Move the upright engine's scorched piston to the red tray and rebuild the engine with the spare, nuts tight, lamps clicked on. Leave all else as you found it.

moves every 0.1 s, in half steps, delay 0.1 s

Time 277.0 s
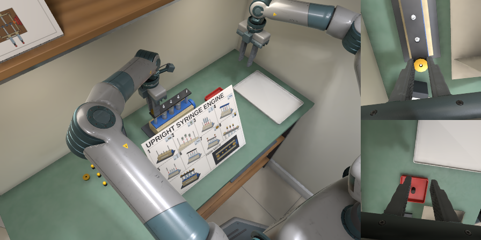C556 R570692457500600500565500424038e641619410 L471703396500600499550500413025e452612316

L499498499501636499500
L499498499500636500500
L499498499500636500500e494526503
L499498499500636500500
L499498499500636500500
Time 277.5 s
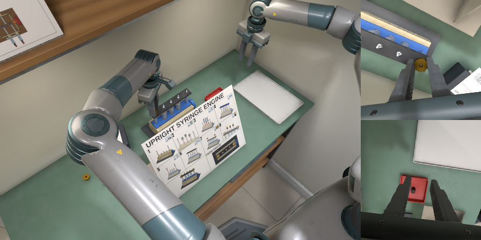C556 R570692457500600500565500424038e641619410 L471703396500600500452500413025e450618315

L497498497500636500500
L497498497500636500500
L499498499500636500500e497522503
L499498499500636500500
L499498499500636500500
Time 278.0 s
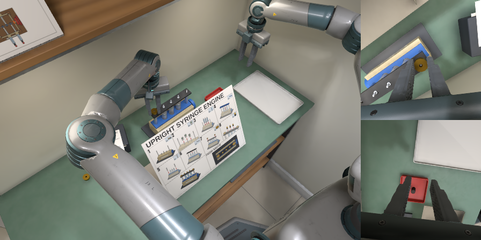C556 R570692457500600500565500424038e641619410 L471703396500600500401500486025e448621314

L499498499500636500500
L499498499500636500500
L499498499500636500500e501516507
L499496499500636500500
L499496499500636500500
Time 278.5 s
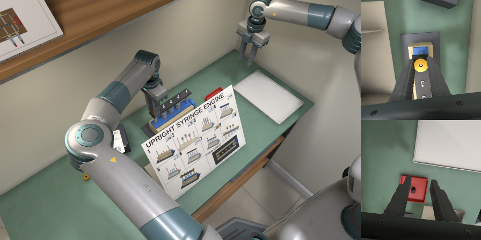C556 R570692457500600500565500424038e641619410 L471703396500600500437500578025e447625314

L499496499500636500500
L499496499500636500500
L499496499500636500500
L500496497500634500500e503510506
L500496497500634500500
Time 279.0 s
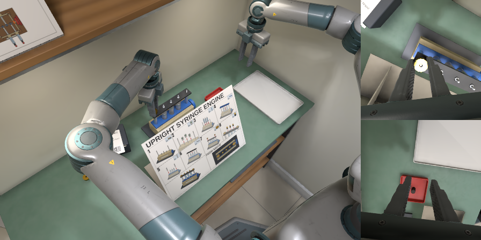C556 R570692457500600500565500424038e641619410 L471703396500600500544500590025e446629314

L500496497500636500500
L500496497500636500500
L500496497500636500500
L500496497500628500500
L500496497500590500500
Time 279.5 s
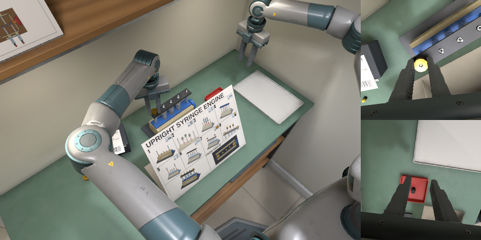C556 R569692457500600500565500424038e641619410 L471703396500600500600500510025e446631314

hold
hold
hold
hold
L497496497500500500510
hold
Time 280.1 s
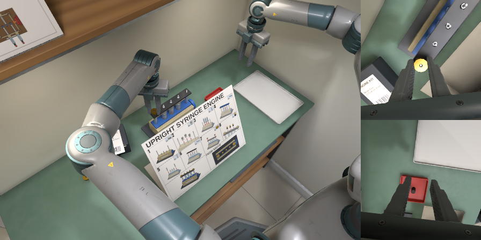C556 R570692457500600500565500424038e641619410 L471703396500600500599500490025e446632314

hold
hold
L503500497500494500500
L503500497500456500500e506496506
L503498497500412500500
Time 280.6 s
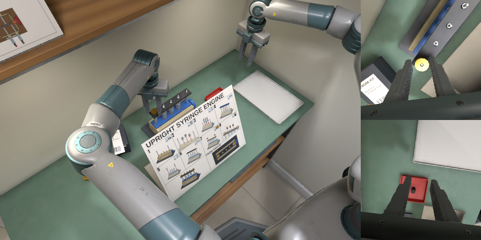C556 R569692457500600500565500424038e641619410 L471703396500600500600500493035e446632314

L500498497501380501500
L500498497500368500500
L500498497500364500500e507490507
L500498497500364500500
L500496497500364500500
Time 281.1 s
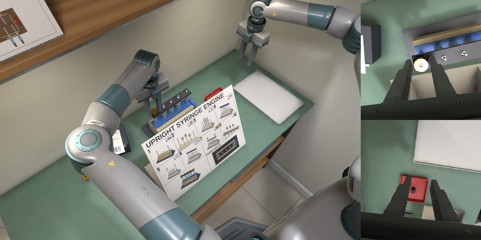C556 R569692457500600500565500424038e641619410 L471703396500600500567500574035e446629314

L500498497500364500500
L500498497500364500500
L500498497500366500500e507488504
L500498497501366501500
L500496497501366501500
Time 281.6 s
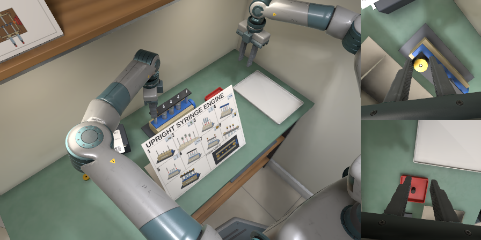C556 R569692457500600500565500424038e641619410 L471703396500600499481501598035e447627314

L500498497500364500500
L500498497501364499500
L501498499501364499500e509484506
L500498497501364501500
L500498497500366500500
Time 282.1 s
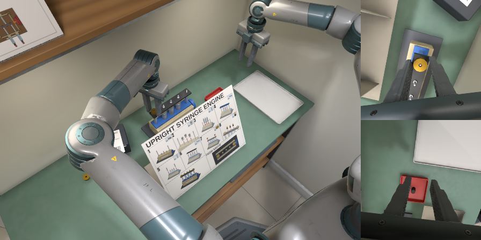C556 R569692457500600500565500424038e641619410 L471703396500600500406500535035e447624314

L500498497500366500500
L500496497500364500500
L500498497500364500500
L500498497500364500500
L500498497500364500500
